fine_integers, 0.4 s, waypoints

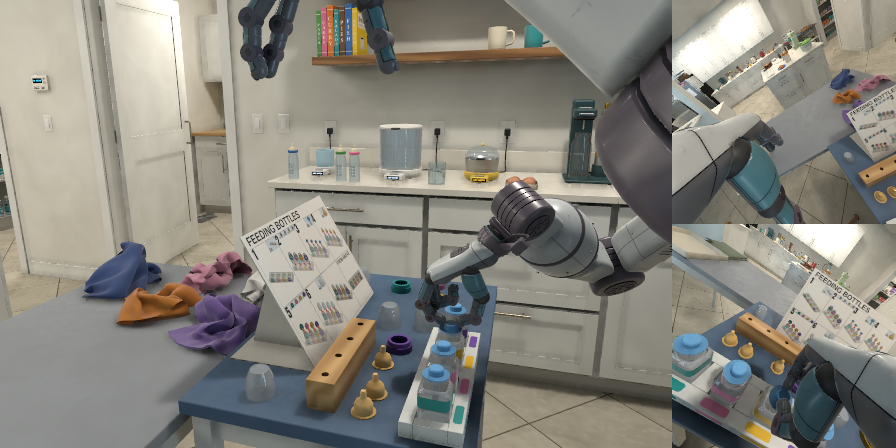R 592 -137 101, 0 2 -100, 100 -4 0, 8, tips 25 37 134, 27 74 135, 9 56 78. L 715 213 567, 0 0 -100, -100 0 0, 119, tips 22 14 152, 30 -130 154, 6 -130 154. Base. Camera 529 785 535, 29 -93 -25, -96 -29 -2
59170,-13746,10108,-22579,-21630,-167,775,2543,3689,13378,2668,7407,13543,876,5602,7842,71541,21300,56748,22220,-22200,-5,11900,2156,1355,15194,2992,-12968,15357,582,-13019,15446,0,0,0

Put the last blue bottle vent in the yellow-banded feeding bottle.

59177,-13742,10196,-22586,-21638,-179,999,2538,3504,13362,2663,7701,13527,875,5553,7987,71549,21300,56751,22220,-22201,-6,11900,2156,1355,15194,2992,-12968,15357,582,-13018,15446,-14,8,0
